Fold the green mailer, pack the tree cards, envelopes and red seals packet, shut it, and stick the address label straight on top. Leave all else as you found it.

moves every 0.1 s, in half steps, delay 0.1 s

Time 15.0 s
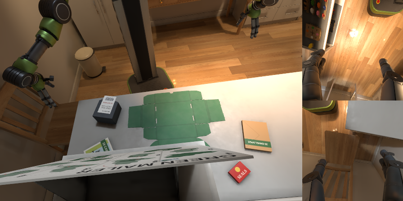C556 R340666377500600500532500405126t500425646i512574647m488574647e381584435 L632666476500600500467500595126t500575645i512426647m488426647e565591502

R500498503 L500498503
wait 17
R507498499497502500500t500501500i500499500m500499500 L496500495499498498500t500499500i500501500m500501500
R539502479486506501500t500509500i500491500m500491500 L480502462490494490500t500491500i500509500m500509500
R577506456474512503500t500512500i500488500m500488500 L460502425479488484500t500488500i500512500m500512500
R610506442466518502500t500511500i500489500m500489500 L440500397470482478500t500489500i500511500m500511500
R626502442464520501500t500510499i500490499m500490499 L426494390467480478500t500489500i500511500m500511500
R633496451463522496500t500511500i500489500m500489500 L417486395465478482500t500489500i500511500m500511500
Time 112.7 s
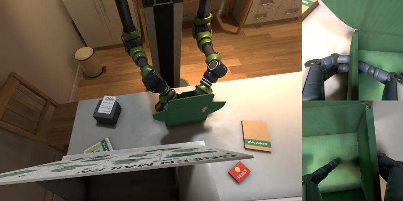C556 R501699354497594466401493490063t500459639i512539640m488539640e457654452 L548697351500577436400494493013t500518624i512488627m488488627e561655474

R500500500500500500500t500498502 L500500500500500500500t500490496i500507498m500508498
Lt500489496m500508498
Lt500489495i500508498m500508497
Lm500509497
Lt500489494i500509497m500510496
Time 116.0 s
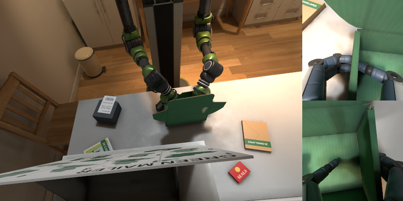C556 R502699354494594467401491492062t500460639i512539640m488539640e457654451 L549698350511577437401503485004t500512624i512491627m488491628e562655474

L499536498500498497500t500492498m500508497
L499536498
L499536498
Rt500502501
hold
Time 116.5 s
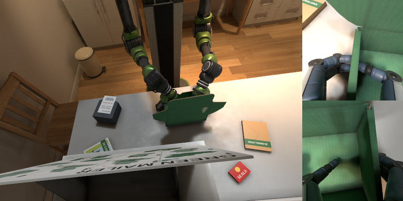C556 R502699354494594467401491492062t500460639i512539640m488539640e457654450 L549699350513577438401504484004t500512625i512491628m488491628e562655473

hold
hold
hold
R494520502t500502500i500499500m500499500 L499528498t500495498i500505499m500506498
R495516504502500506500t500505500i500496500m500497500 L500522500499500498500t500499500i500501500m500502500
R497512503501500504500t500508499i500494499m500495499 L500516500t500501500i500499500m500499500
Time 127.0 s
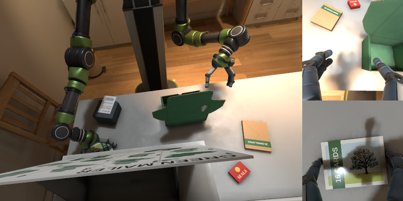C556 R410700302515594469412498453126t500412638i512586639m488586639e404619392 L567668373493580441402485492093t500557646i512447647m488446647e531656465

Ri500501499 Lt500489500i500511500m500512500
Lt500489500i500512500m500512500
Lt500489500i500512500m500511500
Lt500489500i500505500m500505500
Lt500495500i500504500m500505500
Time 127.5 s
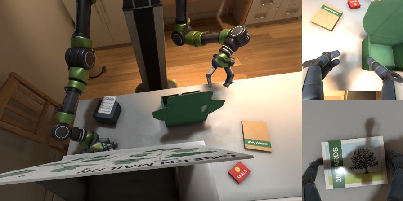C556 R410700303515594469412498453126t500411637i512588638m488588638e404620392 L567668373493580441402485492059t500540646i512464647m488464647e531656465

Lt500499500i500501500m500501500
Rt500507505i500492505m500493505 Lt500493498i500508499m500507499
Rt500511507i500489507m500489507 Lt500496499i500503499m500503499
Rt500511507i500489507m500489507 Lt500490498i500507499m500507499
Rt500511505i500490505m500493503 Lt500502501i500498501m500498501
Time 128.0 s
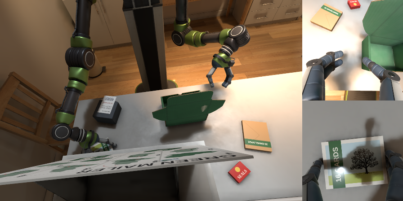C556 R410700302515594469412498453126t500420643i512579644m488581643e404620392 L567668373493580441402485492044t500531645i512470646m488470646e531656465

Rt500502501i500489503m500503498 Li500497501
Rt500503501i500498500m500497501
Rt500508504i500495502m500492504 Li500498500
Rt500515506i500492504m500489505
Rt500514505i500490504
Ri500489504m500490504
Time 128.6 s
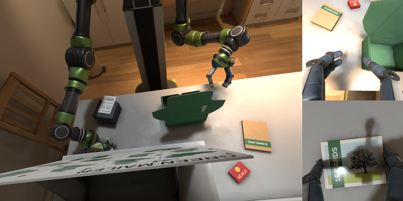C556 R410700303515594469412498453126t500423644i512578644m488580643e404620392 L567668373493580441402485492050t500534646i512467647m488467647e531656465

hold
hold
R496462508
R494424512
R495394519
R505392529500502500500
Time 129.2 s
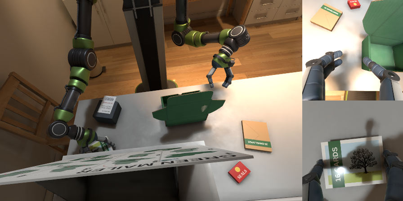C556 R409691304515594469412498453126t500423644i512577644m488579643e404626397 L567668373493581441402485492050t500534646i512467647m488467647e531656465

R526412548500506500500
R551436567500512500500
R576462588500516500500
R593476599500518500500
R600486607502520499500
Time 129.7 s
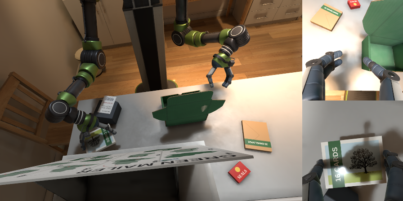C556 R420678317511594467408498461126t500423644i512577644m488579643e411640413 L567668373493581441402485492050t500534646i512467647m488467647e531656465

R604488609500520497500
R602488610500520497500
R604488609500520500500
R602488607500520500500
R604490603500520500500
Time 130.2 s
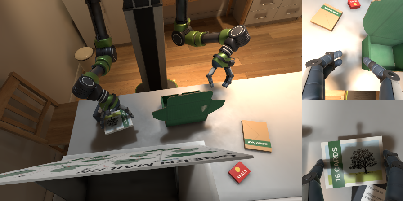C556 R442676340506594466403498475126t500423644i512577644m488579643e420651436 L567668373493580441402485492050t500534646i512467647m488467647e531656465

R608492592500518497500
R617494575500514497500
R627494552500510497500
R637496533500508500500
R643496521500506500500i500488505
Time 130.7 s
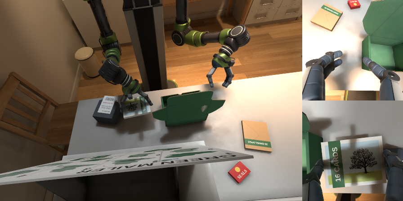C556 R464675354503594466401498485126t500423644i512577644m488579643e423654448 L567668373493580441402485492050t500534646i512467647m488467647e531656465

R646498515499506498500
R647498513500504497500
R647500513500504497500
R646500508
R646504505
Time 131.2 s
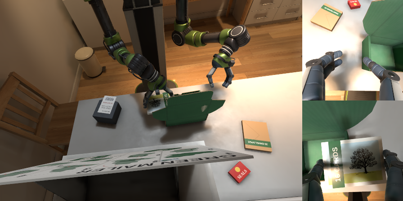C556 R498675357502594466401498490126t500423644i512577645m488579643e434652442 L567668373493580441402485492050t500534646i512467647m488467647e531656465

R636510500499500498500
R621522500
R587548499
R553572498
R523590500
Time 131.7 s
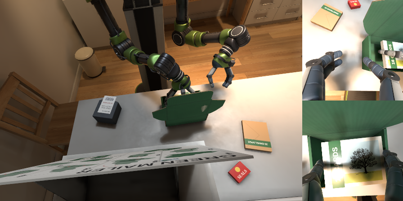C556 R521682357501594466401498490126t500423644i512577645m488579643e445648436 L567668373493580441402485492050t500534646i512467647m488467647e531656465

R504592499
R497582500
R496564501
R497538500
hold
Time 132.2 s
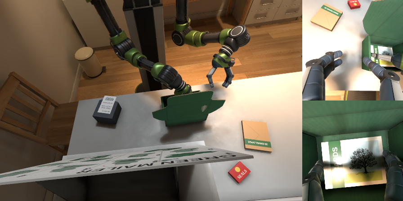C556 R522698357502594466401498490126t500423644i512577645m488579643e445648437 L567668373493580441402485492050t500534646i512467647m488467647e531656465

R497504500
hold
R497498503
hold
Rt500506502i500494502m500495502
Rt500501500i500500501m500500501
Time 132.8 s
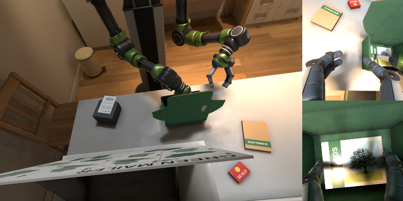C556 R522699357502594466401499490126t500423644i512577645m488579643e444648437 L567668373493580441402485492050t500534646i512467647m488467647e531656465

Rt500499500i500502499m500502499
Rt500498499i500503498m500503498
Rt500496499i500504497m500504497
R498500501t500491495i500506496m500507495
Rt500493496i500504497m500504497
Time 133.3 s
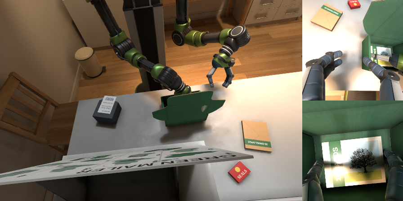C556 R522698357502594466401499490126t500419642i512581643m488583641e444648437 L567668373493580441402485492050t500534646i512467647m488467647e531656465

Rt500497498m500500499
Rm500498502
hold
hold
hold
R498480504m500499500
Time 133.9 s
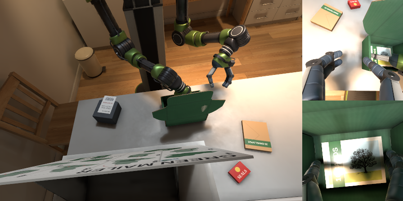C556 R522699357502594466401499490126t500414639i512584640m488585641e444648437 L567668373493580441402485492050t500534646i512467647m488467647e531656465

R498450504
R498420504
R498404504
R498418504
R498448504
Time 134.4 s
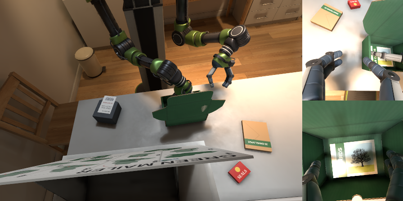C556 R522686357502594465401499490126t500414639i512584640m488584641e445648437 L567668373493580441402485492050t500534646i512467647m488467647e531656465

R497478503
hold
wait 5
R497500500
hold
hold
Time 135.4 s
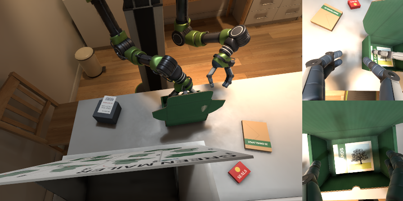C556 R522682357502594466401498490126t500414639i512584640m488584641e446648436 L567668373493580441402485492050t500534646i512467647m488467647e531656465

hold
R490470503t500506503i500496502m500496502 L517504496512490498500t500504500i500496500m500496500
R477448506t500514506i500489506m500489506 L536510491522482498500t500512500i500488500m500488500
R446442510495498497500i500489506 L554514484530474496500t500520500i500480500m500480500
R419460514491496492500t500509503i500490504m500490504 L559516483535472495500t500525500i500475500m500475500
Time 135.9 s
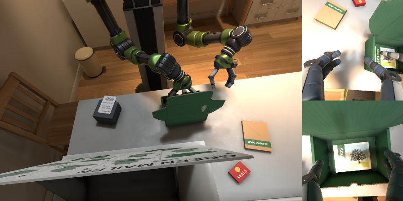C556 R519676357503594465401499490126t500425644i512576645m488576645e444648437 L572670372497586449402487483071t500545646i512457647m488457647e535655461

R397476516488496489500t500510501i500491502m500491501 L560516485535472495500t500525499i500474499m500473499
R389480515487496487500t500513501i500486501m500487501 L557516485535472495500t500526497i500476497m500476497
R387482517487494487500t500512500i500487500m500488500 L555516479533470496500t500527491i500473491m500473491
R387482517487494487500t500512500i500489500m500488500 L551514471529468497500t500523489i500477489m500477489
R389484515487494487500t500511500i500489500m500489500 L546512458522464498500i500484491
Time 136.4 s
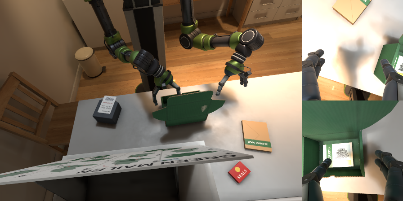C556 R497671360513589457401507485099t500442646i512558647m488558647e429654449 L585674368508596472408496460126t500585639i512417641m488417641e544653451

R389482515487494487500t500512500i500488500m500488500 L538510446516462497500
R389482515487496487500t500511500i500488500m500488500 L530508432509460498500
R395482516488496489500t500511500i500489500m500488500 L525506423504458499500
R425488512491498492500t500512500i500488500m500488500 L520504417502456499500
R459494507495498497500t500510500i500488500m500489500 L520504414500454500500
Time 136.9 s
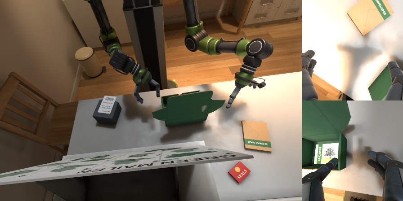C556 R475668363523584450403515481064t500459646i512541647m488541647e420656463 L592676354514598484424500435126t500592635i512409636m488410636e549650440

Rt500509498i500493499m500493499 L520504414500454500500
Rt500503500i500498500m500498500 L522506413498454501500
Rt500507499i500494499m500494499 L522504413499456498500
Rt500499500i500499500m500499500 L520504414499456498500
Rt500498500i500499500m500499500 L520504414499456498500
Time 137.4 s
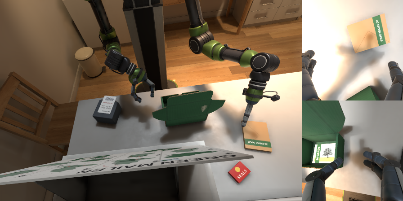C556 R474668363523583450403515480046t500469645i512532646m488532646e420656464 L597678336518598490449501414126t500592635i512409636m488409636e553644428

L520504414499454498500
L519504412499454498500
L519504418499456498500
L512502442497470500500
L506498469497484500500
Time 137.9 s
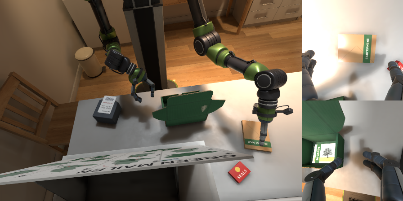C556 R474668363523583450403515480050t500466645i512533646m488533646e420656464 L602679318520598497478502402126t500592635i512409636m488409636e556635414

hold
R498498504
L498496504
hold
L501518502501500502500
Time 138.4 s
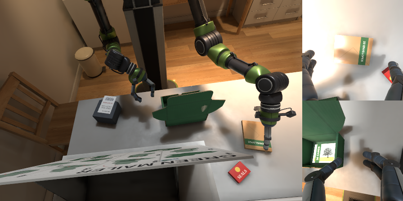C556 R474668363523583450403515480050t500466645i512533646m488533646e419656464 L602679317521598497481501402126t500592635i512409636m488409636e556635413

L507550499501500504500
L512576498501500507500
L513584497501500507500
L512580498501500507500
L510574500501500507500
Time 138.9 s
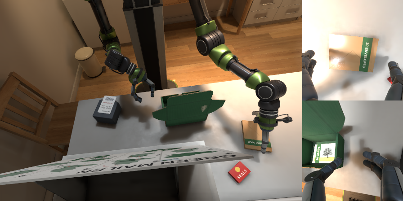C556 R474668363523583450403515480050t500466645i512533646m488533646e419656464 L604693316516599498481501402126t500592635i512409636m488409636e558632411

L507558502
hold
L500512503
hold
hold
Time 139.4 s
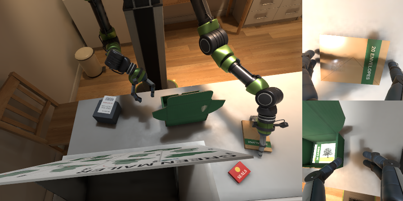C556 R474668363523583450403515480050t500466645i512533646m488533646e419656464 L605701316514599498481501402126t500592635i512409636m488409636e560630410

hold
hold
hold
L497494503
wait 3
Lt500496503i500504503m500505504
Lt500489508i500512508m500513508
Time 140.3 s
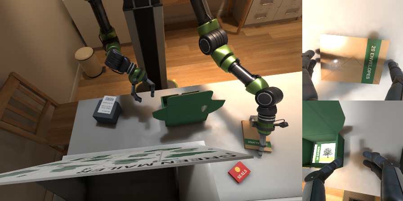C556 R474668363523583450403515480050t500466645i512533646m488533646e419656464 L605700316514599498481501402126t500591635i512410636m488410637e560631410

Lt500489508i500512508m500513509
Lt500488507i500512507m500513507
Lt500499500i500511505m500499500
Lt500495502i500501500m500504501
Lt500489505i500504501m500508503
Lt500484507i500507503m500512505
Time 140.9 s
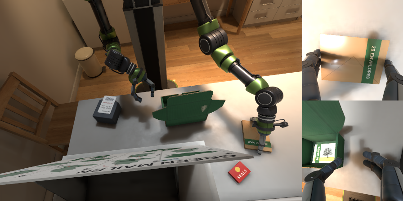C556 R474668363523583450403515480050t500466645i512533646m488533646e419656464 L605700316514599498481500402126t500581642i512420643m488420643e560631410

hold
Li500509504
Lt500487505
hold
L497500503
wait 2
L497462503
L498424504
L498392504500502500500
L496392514500506500500
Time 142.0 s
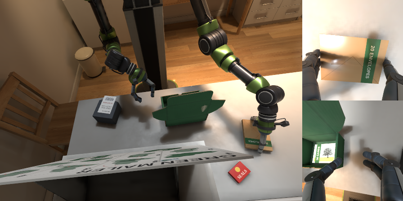C556 R474668363523583450403515480050t500466645i512533646m488533646e419656464 L605693316514599498481500402126t500581642i512420643m488419643e559632411

L490412532499514498500
L482434551499524498500
L475460571499534498500
L473476584497542497500
L470488594497546497500
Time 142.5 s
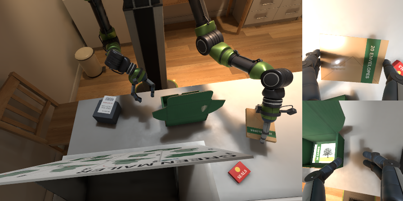C556 R474668363523583450403515480050t500466645i512533646m488533646e419656464 L602678325515599494466500406126t500581642i512420643m488419643e557639420

L470490596497548497500
L468490598497548497500
L468490598497548497500
L468492598497548497500
L470492596497548497500t500488505m500513505
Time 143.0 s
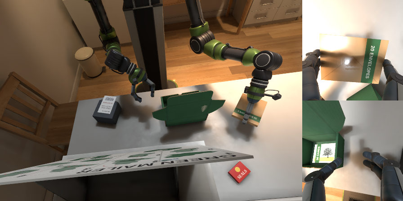C556 R474668363523583450403515480050t500466645i512533646m488533646e420656464 L596676344514598487436499423126t500581642i512420643m488419643e552648435

L470492596496548498500
L467490593496548498500
L457492584499546498500
L440492569499544498500
L413496542502540499500
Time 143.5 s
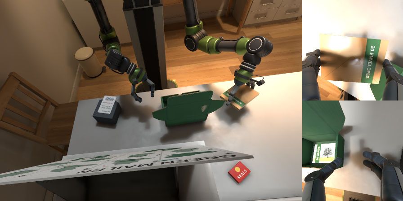C556 R474668363523583450403515480050t500466645i512533646m488533646e420656464 L590675362511597480416499446126t500581642i512420643m488420643e547651445

L387498517503536500500
L368498496504532502500
L359498488504530502500
L357498485504528502500
L355498483504528502500
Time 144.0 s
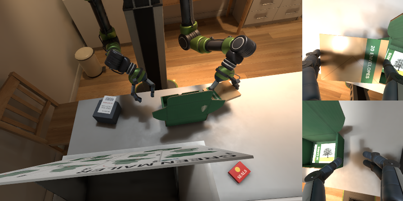C556 R474668363523583450403515480050t500466645i512533646m488533646e420656464 L564674365506598479404500471126t500581642i512420643m488420643e538654451

L357500479505524503500
L357502476507520502500
L362506473507514502500
L369514472508510501500
L393532476506506501500
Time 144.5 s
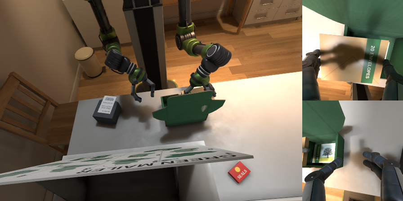C556 R474668363523583450403515480050t500466645i512533646m488533646e420656464 L535675360503599484401501486126t500581642i512420643m488420643e533654449

L421552482506504501500
L454570491
L481580495
L494574499
L500562500
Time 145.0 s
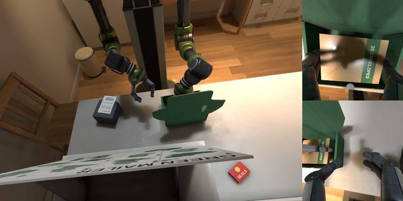C556 R474668363523583450403515480050t500466645i512533646m488533646e420656464 L522688357503599487401501489126t500581642i512420643m488420643e531654450

L500538500
hold
hold
L500498503
hold
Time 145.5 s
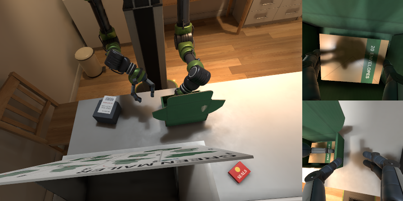C556 R474668363523583450403515480050t500466645i512533646m488533646e420656464 L522695356502599487401501489126t500581642i512420643m488420643e531654451

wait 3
L501498502
hold
hold
Lt500494503i500504502m500507503
Lt500501500i500500501m500500501
Lt500501499i500498499m500498499
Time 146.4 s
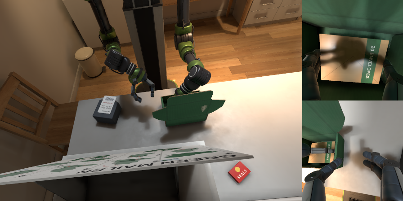C556 R474668363523583450403515480050t500466645i512533646m488533646e420656464 L522695356502599487401501489126t500581642i512420643m488420643e531654451

Lt500503498i500497498m500497498
L500500503t500504497i500496497m500496497
Lt500504497i500495496m500495496
Lt500503498
Lt500502499i500497498
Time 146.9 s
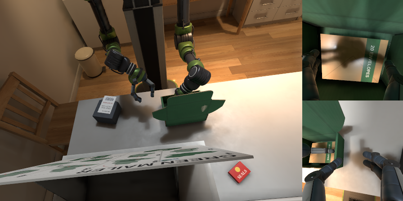C556 R474668363523583450403515480050t500466645i512533646m488533646e420656464 L522695356502599487401501489126t500586638i512415640m488414640e531654451

hold
Lt500501499
L500486503
L500462503
L498440504
L498426504
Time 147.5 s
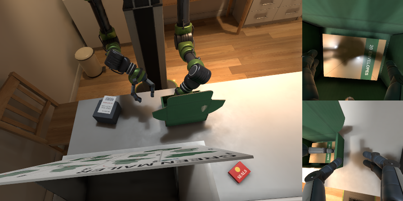C556 R474668363523583450403515480050t500466645i512533646m488533646e420656464 L522690357502599486401501489126t500588637i512413639m488413639e531654450

L498436504
L500460503
hold
hold
hold
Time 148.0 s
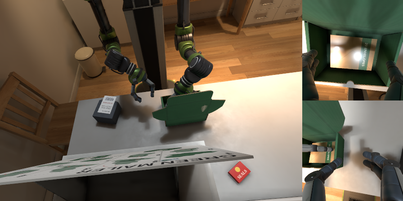C556 R474668363523583450403515480050t500466645i512533646m488533646e420656464 L522682357502599486401501489126t500588637i512413639m488413639e531654448

L507472505t500494504i500508505m500508505
L520448512497500500500t500490507i500512508m500512508
L550442534484502503500t500490506i500512507m500512507
L581458558471504503500t500490505i500512504m500512504
L601472577461504506500t500489503i500513502m500513502
L610478586457504504500t500490501i500512500m500512500
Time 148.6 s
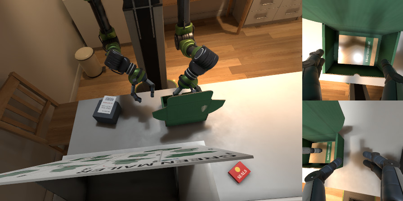C556 R474668363523583450403515480050t500466645i512533646m488533646e420656464 L531674362501597477401498490126t500575644i512429647m488429647e532655457

L612480584455502505500t500487501i500511500m500511500
L605482579457502504500t500488500i500509500m500509500
L574488556471502503500t500493500i500504500m500505500
L540494530484500500500t500496500i500503500m500503500
L512498508t500498500i500502500m500502500
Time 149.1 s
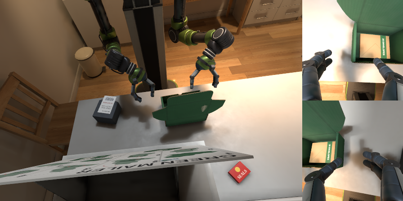C556 R474668363523583450403515480050t500466645i512533646m488533646e420656464 L551670378496587450401492494099t500559646i512443647m488443647e525655473

Lt500489501i500509501m500509501
Lt500497500i500502500m500502500
Lt500490500i500508500m500508500
Lt500504499i500497499m500496499 B499503497
B495511486
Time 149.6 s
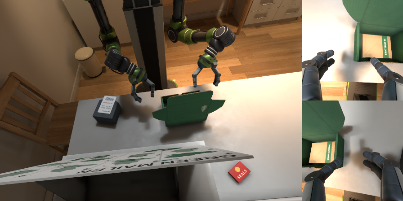C556 R474668363523583450403515480050t500466645i512533646m488533646e420656464 L552670378497586449401493493084t500551646i512450647m488450647e525655473

B489524471
B483537456
B479547445
Li500499500 B476555436
B475559430
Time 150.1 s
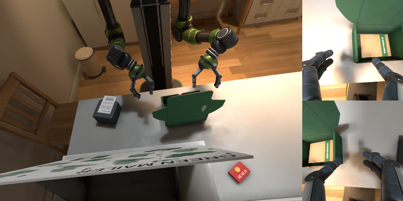C556 R473668371516583447401515494050t500466645i512533646m488533646e436656481 L553670376490586450400493507094t500556645i512445646m488445646e542655473

B475561428
B476558431
B478553437
B481544446
B485534459
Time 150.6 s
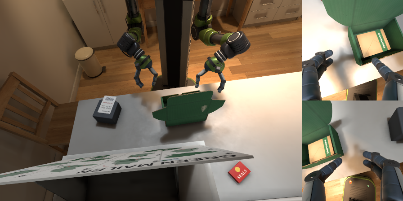C556 R477668386502583445403514518050t500466645i512533646m488533646e465656501 L555670371478586454405492530094t500556645i512445646m488445646e566655468

B490521474
hold
hold
hold
hold
